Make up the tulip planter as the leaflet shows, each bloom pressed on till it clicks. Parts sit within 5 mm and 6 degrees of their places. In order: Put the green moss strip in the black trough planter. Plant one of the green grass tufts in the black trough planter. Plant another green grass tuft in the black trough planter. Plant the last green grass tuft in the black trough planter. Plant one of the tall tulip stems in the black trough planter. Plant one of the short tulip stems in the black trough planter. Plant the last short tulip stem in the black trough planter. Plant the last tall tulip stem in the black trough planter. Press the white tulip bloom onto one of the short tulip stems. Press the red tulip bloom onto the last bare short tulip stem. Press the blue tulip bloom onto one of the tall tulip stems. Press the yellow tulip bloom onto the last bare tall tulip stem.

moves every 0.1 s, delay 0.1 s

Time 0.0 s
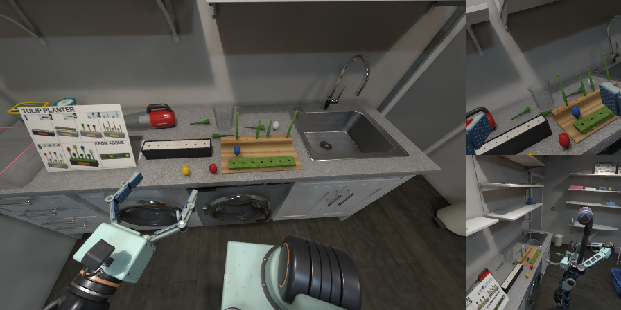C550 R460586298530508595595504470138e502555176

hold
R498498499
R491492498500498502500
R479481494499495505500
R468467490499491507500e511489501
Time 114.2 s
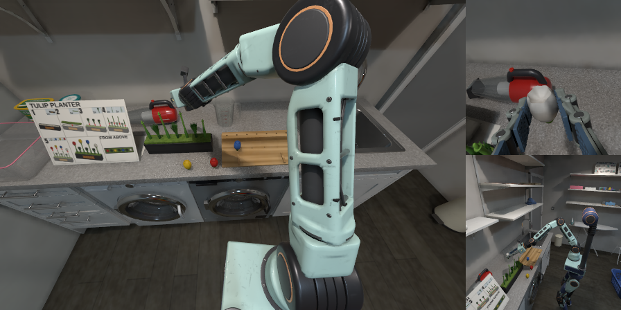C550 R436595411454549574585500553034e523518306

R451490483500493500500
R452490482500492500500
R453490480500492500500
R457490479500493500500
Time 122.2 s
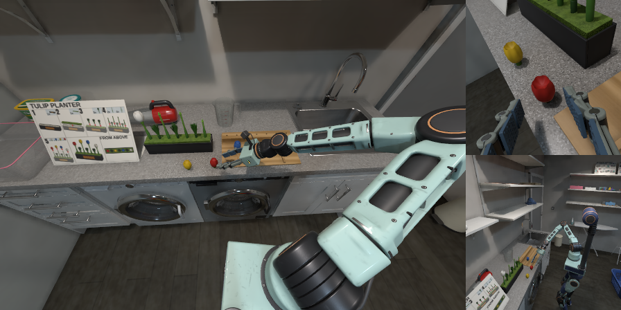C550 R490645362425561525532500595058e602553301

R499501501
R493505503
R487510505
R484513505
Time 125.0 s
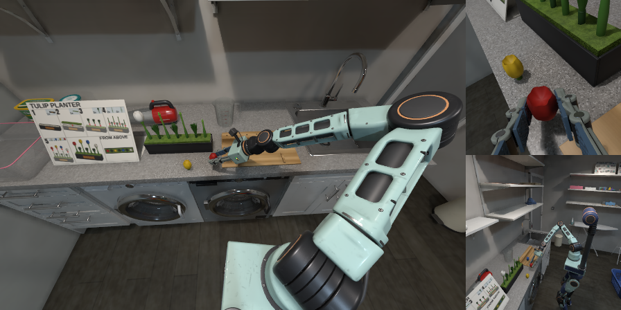C550 R479645366425561525531500595034e593552310

R497490505500503500500
R495478511500507500500
R492467517500511499500
R490458522500515500500
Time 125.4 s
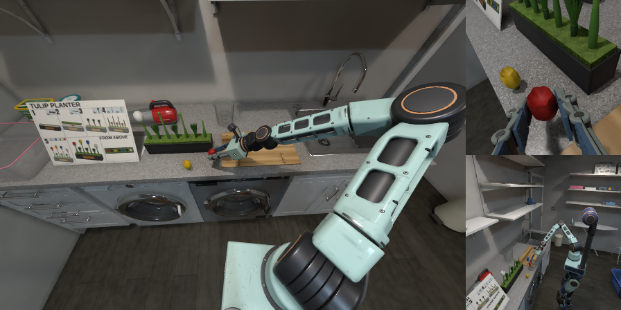C550 R477636371428562532540500591034e588542309

R489454523500516500500
R490454523501515500500
R490454524501516500500
R490454525500516500500
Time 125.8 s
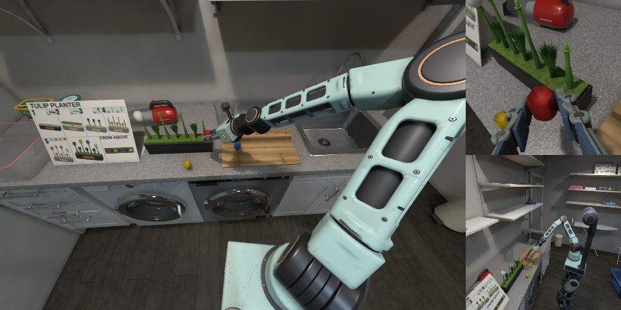C550 R473616381438562548561500579034e571522300

R489454524500515500500
R490455523501515500500
R491461520501514500500
R492467518501512500500
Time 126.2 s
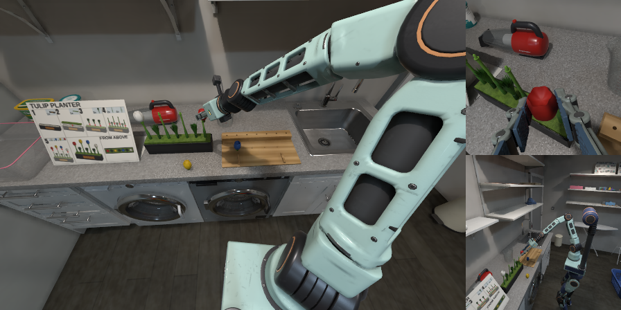C550 R469597391450562560577500564034e548508288

R494472516500510500500
R495478514500508500500e468494485
R496489510501506500500
R498506507501504500500
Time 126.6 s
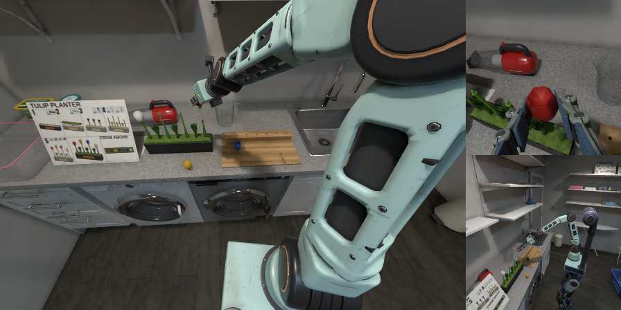C550 R466588397457562566584500554034e534504282

R498519504
R499523502500501500500
R501516501
R501507499
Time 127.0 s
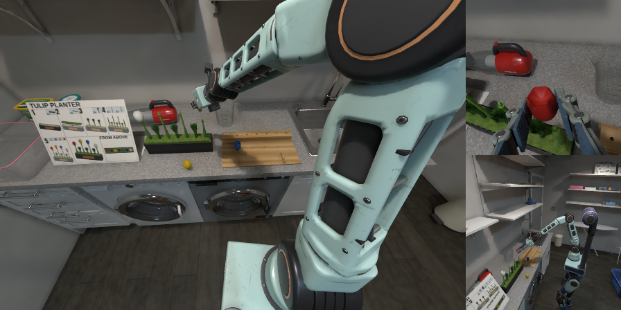C550 R466595398459561567585500552034e532506286

hold
hold
hold
R501506500
R502513499
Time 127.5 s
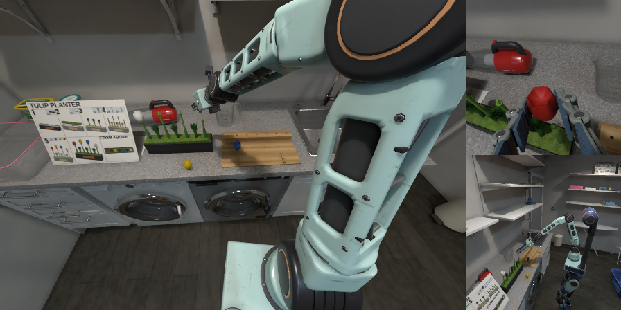C550 R466596398459561567585500552034e533506287

R502516498
R501514499
R500511500
R499509500
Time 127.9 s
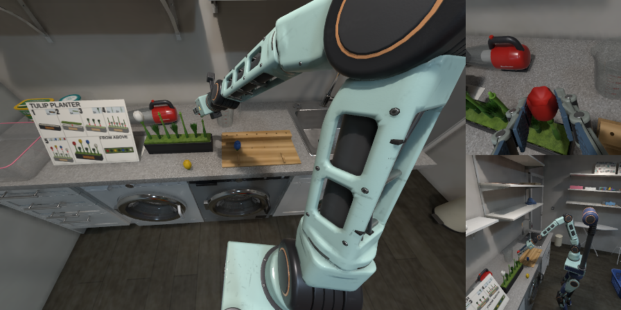C550 R467602397459561567585500552034e534508291

R499507501
R499507501
R498507502
R498507502
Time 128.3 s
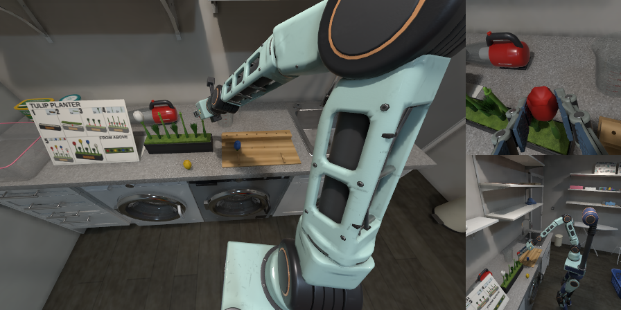C550 R466606398459562567585500552034e534509293

R500506501
R502506499
R502506498
R501508499
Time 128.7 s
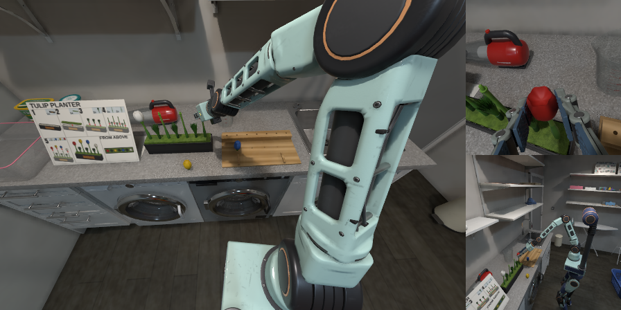C550 R466608398458561567585500552034e535510295

hold
R500508500
hold
hold
R500504500
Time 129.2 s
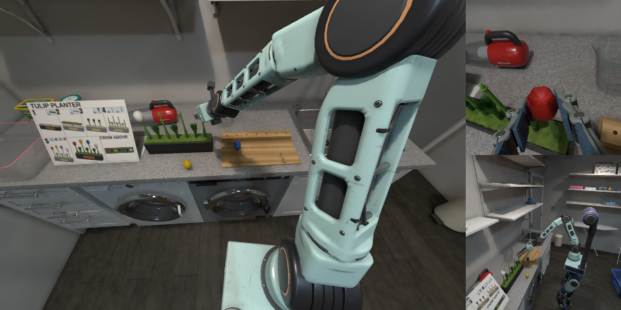C550 R466608398458560568585500552034e535510296

R500499500
R500495500
R500492500
R500494500
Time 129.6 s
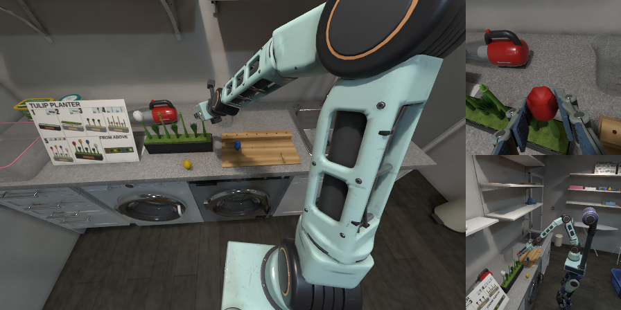C550 R466606398459561567585500552034e535509293

R500497500
hold
hold
R499503499
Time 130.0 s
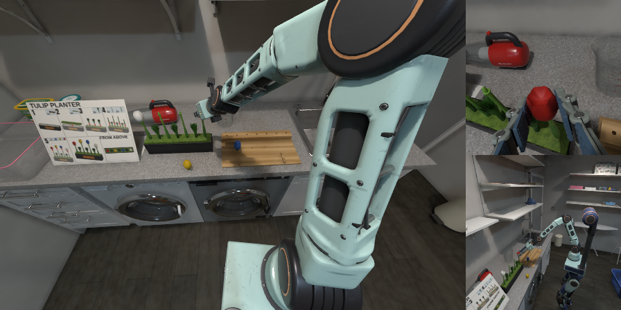C550 R466605398459561567585500552034e535509293

R499505499
R499506499
R499505499500500500500
hold
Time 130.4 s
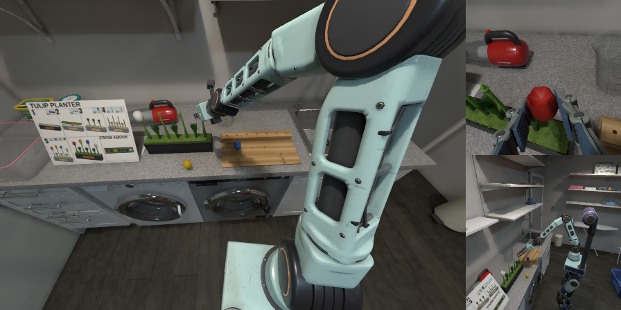C550 R466608397459561568585500552034e534509294

R500502499500500500514
R500501499500500500503
hold
hold
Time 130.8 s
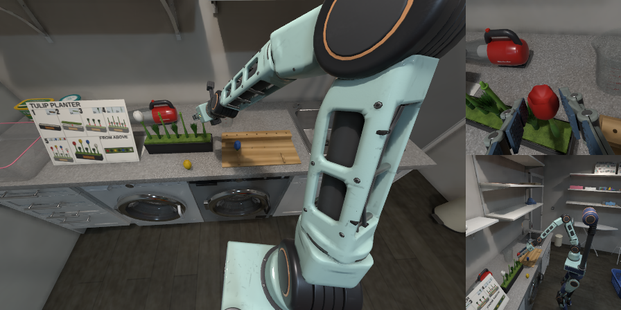C550 R466608397459561568585500552038e534510294

R500500501500500500506
hold
R500500500
hold
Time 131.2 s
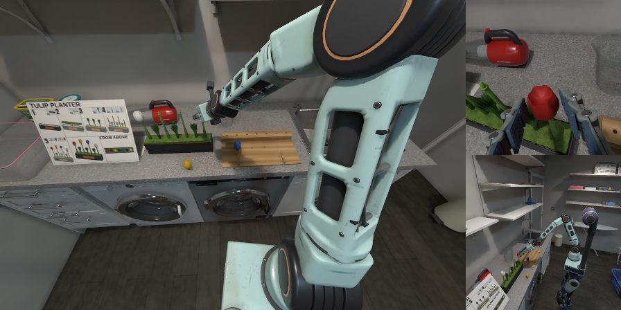C550 R466608397459561568585500552048e534510294

hold
hold
R504494493
R509487485
R514481479
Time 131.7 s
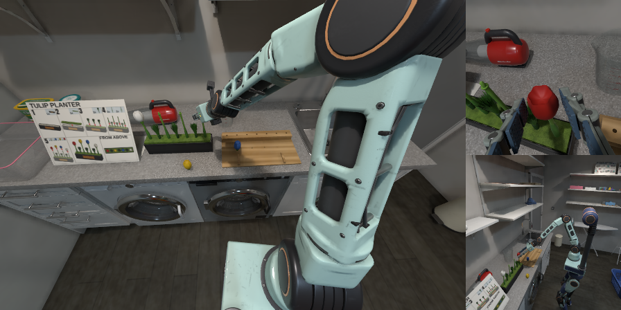C550 R467606395459561568585499552048e536508290

R517481478499500500510
R520489480500499500500
R523499482500498501500
R530513487500497501500
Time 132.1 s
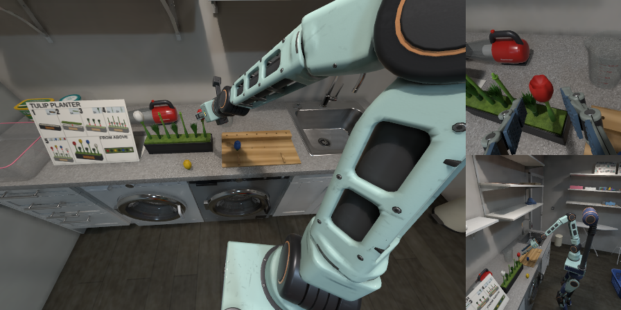C550 R475600386458561568585499553058e544504280

R536525491501496501500e556516515
R536532495501495501500
R536535498501495502500
R534537498501494501500
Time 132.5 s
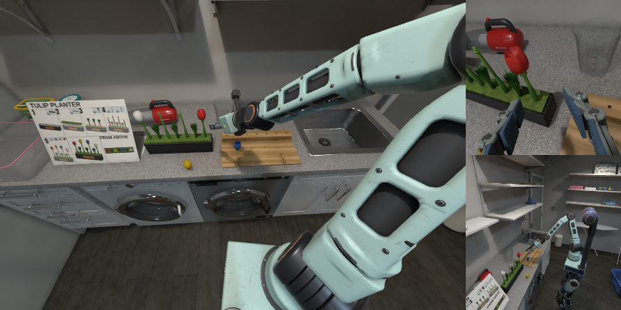C550 R490611382454559566582500558058e569514287

R534538499501495501500
R534539500501495501500
R533540500501495501500
R530538501501496501500
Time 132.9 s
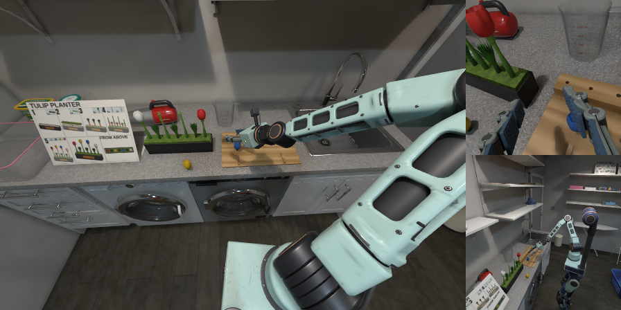C550 R505628381447557563577500564058e594534292

R525534502500496501500
R519527502500497500500
R513519502500498500500
R506510500
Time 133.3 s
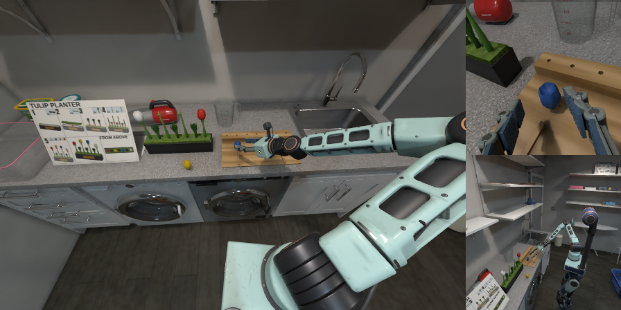C550 R515642382443556561573500568058e606550292

R502503500
R500500500
hold
hold
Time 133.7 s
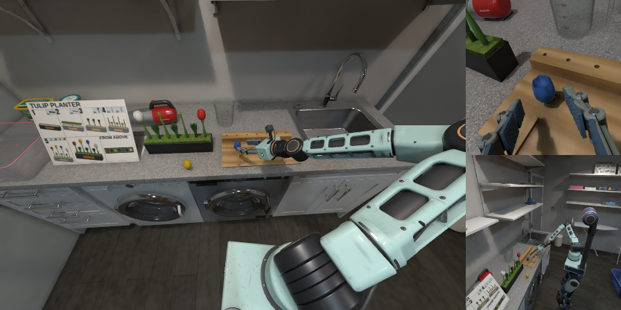C550 R516643382443556560573500569058e606551292

R496504504
R491509510
R488512513
R488512513
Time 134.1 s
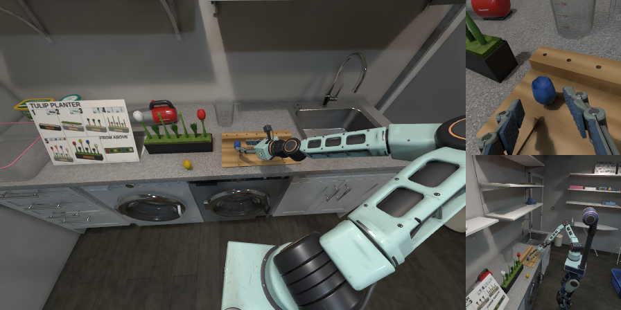C550 R514646385443556560573500569058e604553297

R490510511
R492508509e490503515
R493506508
R494506507
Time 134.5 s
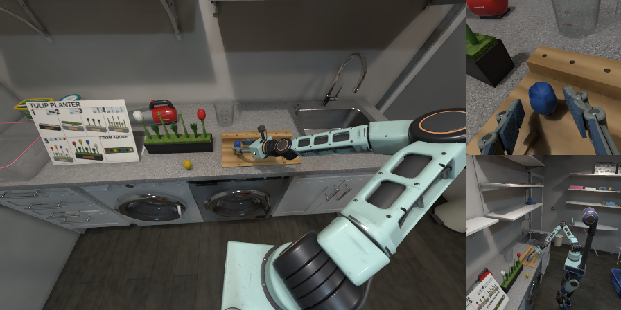C550 R510650390443556560573500569058e601555304

R496504504
hold
R500500500
R500500499500500500469
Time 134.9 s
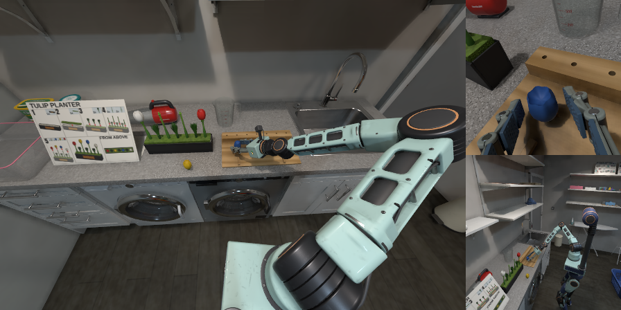C550 R508651391443556560573500569058e600556306

R500500500
hold
hold
hold
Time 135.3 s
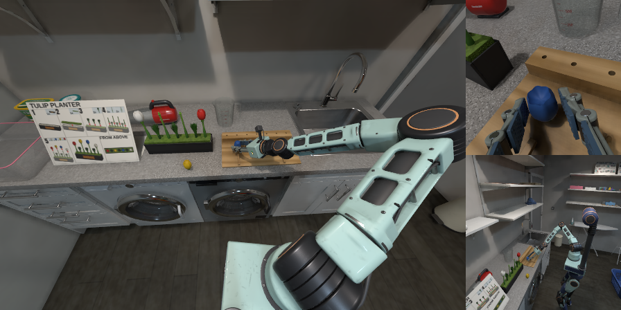C550 R508652391443556560573500569036e600556306

hold
hold
R500492500
R500482500
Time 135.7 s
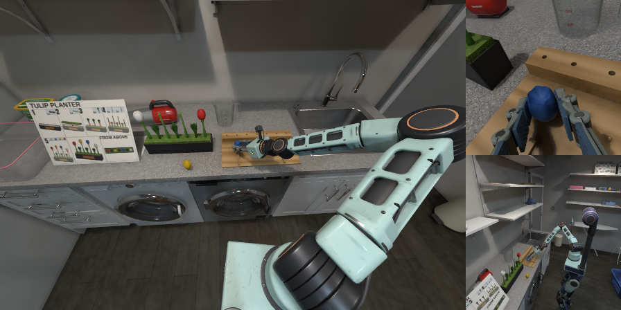C550 R508651391443556560573500569035e600555305

R500480499
R500483500
R500489500
hold
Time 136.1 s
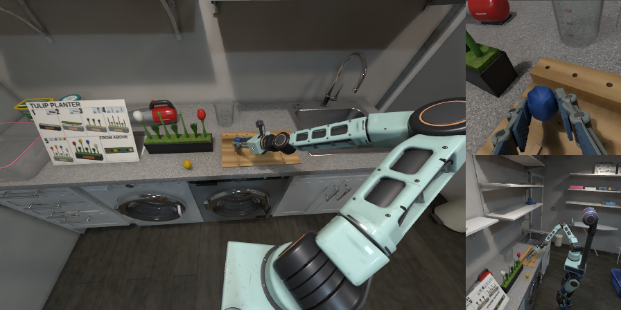C550 R508643391443556560573500569035e599549302

hold
hold
R493491498
R486481496
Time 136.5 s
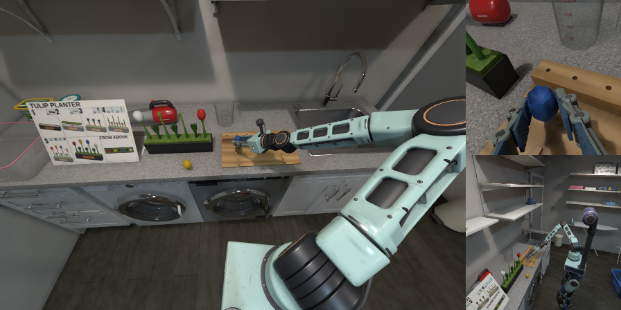C550 R508642391443556560573500569035e598548302

R478472493500501499500
R472465491
R469461490499501499500
R469460491499502500500
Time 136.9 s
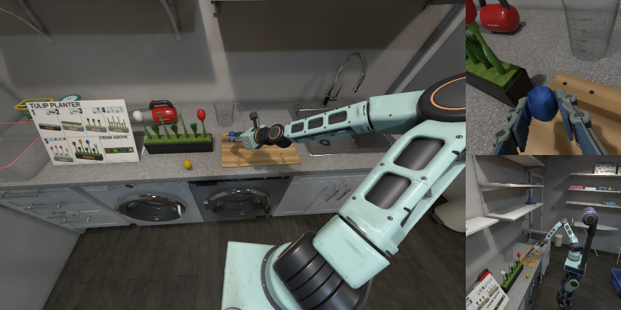C550 R496627387444557561574500568035e585531299

R469461491
R469462491500501500500
R468462492
R466462493500501500500
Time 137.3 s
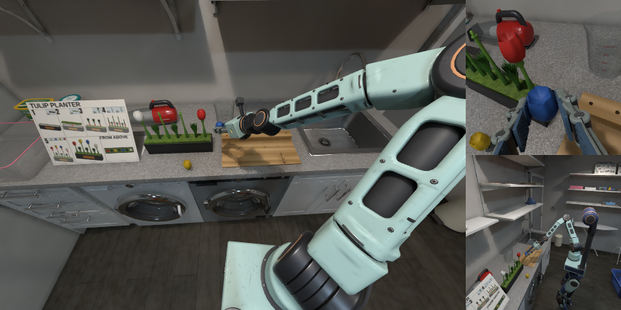C550 R483611384446557561575500566035e569516291

R464463496500501500500
R462464499501501500500
R461468502501501500500
R461471504500501500500
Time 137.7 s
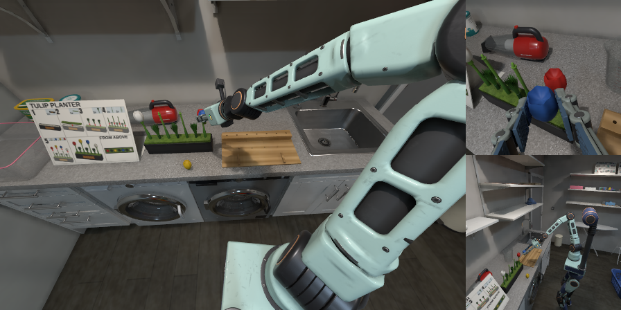C550 R467596383447557562576500565035e550506283

R465477505500501500500
R471483506
R474485507
R473486508501501501500
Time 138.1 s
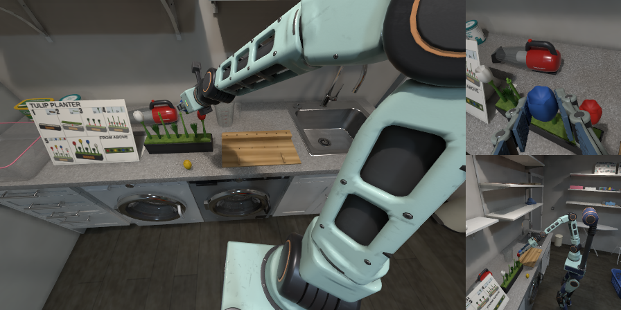C550 R453586385448557563577500564035e535504280

R473488507
R474488507
R473488508
R468488510
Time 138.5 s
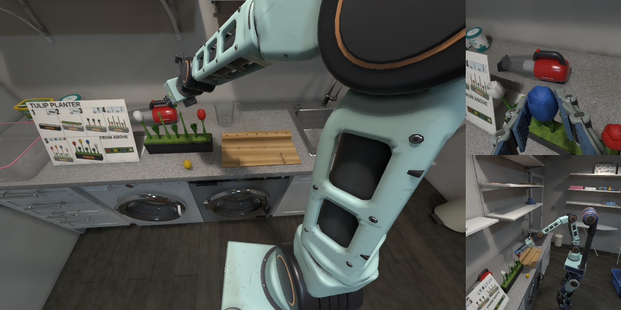C550 R441580389448557564577500563035e524505280

R464489511501501500500
R466491511
R468494510501501501500
R476505508e476509505
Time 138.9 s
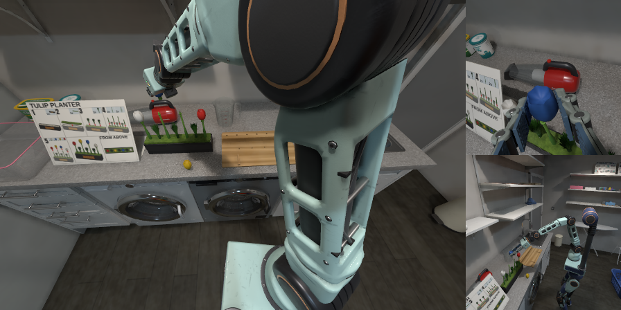C550 R426576394448557564578500563035e510508283

R485517505e482508506
R492521502e490506507
R498518501e496504506
R501512500e499502504
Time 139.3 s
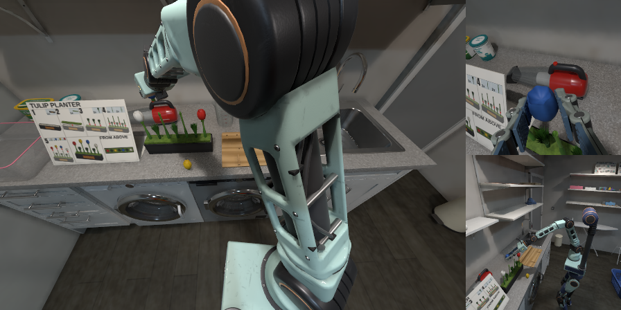C550 R420583396448556565578500562035e505511285

R501505499
hold
R500500500
hold
